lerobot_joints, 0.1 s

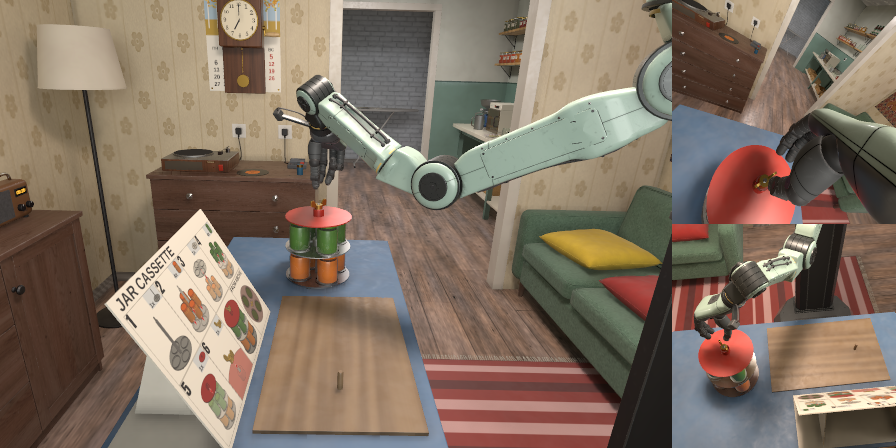R joints 30 54 70 -38 -108 65, 641 -452 285, 7 -3 -100, -35 -94 0, 35, tips 20 29 149, 31 83 149, 8 83 150, -13 49 79. Torso joints 664. Base. Camera 599 692 563, 0 -94 -33, -100 -1 2
{"j1.pos": 29.5, "j2.pos": 53.6, "j3.pos": 70.2, "j4.pos": -38.3, "j5.pos": -108.2, "j6.pos": 65.1, "grip.pos": 31, "thumb_x.pos": 20.3, "thumb_y.pos": 28.8, "thumb_z.pos": 148.6, "index_x.pos": 30.7, "index_y.pos": 83.3, "index_z.pos": 149.5, "middle_x.pos": 8.0, "middle_y.pos": 83.2, "middle_z.pos": 149.6, "ring_x.pos": -13.3, "ring_y.pos": 48.7, "ring_z.pos": 79.2, "t1.pos": 663.9, "forward.pos": 0.0, "left.pos": 0.0, "turn_left.pos": 0.0}

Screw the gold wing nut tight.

{"j1.pos": 31.6, "j2.pos": 50.2, "j3.pos": 82.2, "j4.pos": -35.6, "j5.pos": -109.2, "j6.pos": 60.2, "grip.pos": 47, "thumb_x.pos": 19.3, "thumb_y.pos": 17.8, "thumb_z.pos": 148.6, "index_x.pos": 30.7, "index_y.pos": 94.3, "index_z.pos": 149.5, "middle_x.pos": 8.0, "middle_y.pos": 94.2, "middle_z.pos": 149.6, "ring_x.pos": -13.3, "ring_y.pos": 48.7, "ring_z.pos": 79.4, "t1.pos": 663.9, "forward.pos": 0.3, "left.pos": 0.0, "turn_left.pos": 0.0}
